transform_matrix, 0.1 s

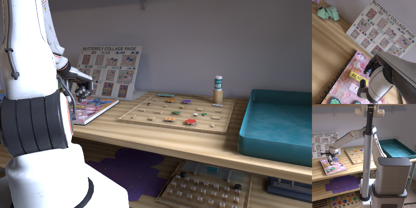R 411 521 31, 0 1 -100, 91 41 1, 11, tips 24 44 155, 25 90 157, 9 62 104, -14 57 92, -31 55 84. Base. Camera -88 -465 353, 69 66 -31, 68 -73 -4
matrix: -0.407 0.914 0.005 0.411 0.914 0.407 0.008 0.521 0.005 0.008 -1.000 0.031; gripper: 0.011; thumb: 0.024 0.044 0.155; index: 0.025 0.090 0.157; middle: 0.009 0.062 0.104; ring: -0.014 0.057 0.092; little: -0.031 0.055 0.084
base: 0.000 0.000 0.000

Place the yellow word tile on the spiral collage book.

matrix: -0.284 0.959 0.006 0.440 0.959 0.284 0.006 0.485 0.004 0.007 -1.000 0.042; gripper: 0.028; thumb: 0.022 0.031 0.158; index: 0.023 0.103 0.160; middle: 0.009 0.062 0.105; ring: -0.014 0.057 0.093; little: -0.030 0.056 0.084
